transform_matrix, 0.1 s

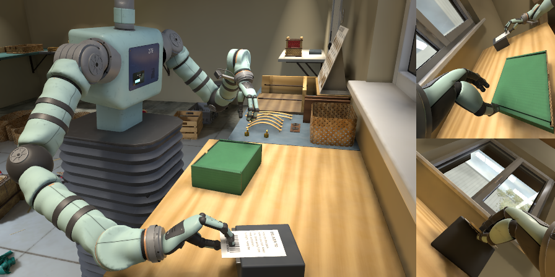R 528 -467 876, 80 32 -50, 47 19 86, 2, tips 13 34 105, 18 48 105, 3 48 106. L 425 56 962, -5 -18 -98, -74 67 -9, 40, tips 13 -13 104, 18 -66 105, 4 -66 105. Base. Camera 688 -957 1279, -34 87 -35, 93 35 -2
right matrix: -0.372 0.465 0.803 0.528 0.928 0.188 0.321 -0.467 -0.002 0.865 -0.502 0.876; gripper: 0.002; thumb: 0.013 0.034 0.105; index: 0.018 0.048 0.105; middle: 0.003 0.048 0.106
left matrix: -0.675 -0.736 -0.053 0.425 -0.718 0.672 -0.183 0.056 0.170 -0.085 -0.982 0.962; gripper: 0.040; thumb: 0.013 -0.013 0.104; index: 0.018 -0.066 0.105; middle: 0.004 -0.066 0.105
base: 0.000 0.000 0.000

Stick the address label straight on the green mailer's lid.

right matrix: -0.372 0.467 0.802 0.529 0.928 0.188 0.321 -0.467 -0.001 0.864 -0.503 0.876; gripper: 0.000; thumb: 0.014 0.050 0.098; index: 0.017 0.033 0.100; middle: 0.004 0.039 0.102
left matrix: -0.675 -0.736 -0.054 0.425 -0.718 0.672 -0.183 0.056 0.171 -0.085 -0.982 0.962; gripper: 0.041; middle: 0.004 -0.065 0.105
